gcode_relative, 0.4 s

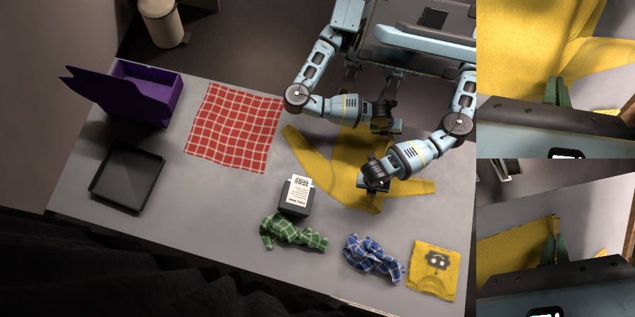R 378 71 828, -2 51 -86, -1 86 51, 4. L 623 33 843, -1 28 -96, -2 96 28, 3. Base. Camera 1022 -335 2142, -28 -12 -95, -29 96 -4

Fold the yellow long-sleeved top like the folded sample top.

T1 G91 G1 X-0.3 Y-3.9 Z-3.5 A3.8 B-0.2 C0.0 S6.6
T2 G91 G1 X-0.2 Y-11.1 Z-15.2 A2.6 B0.3 C0.0 S1.8
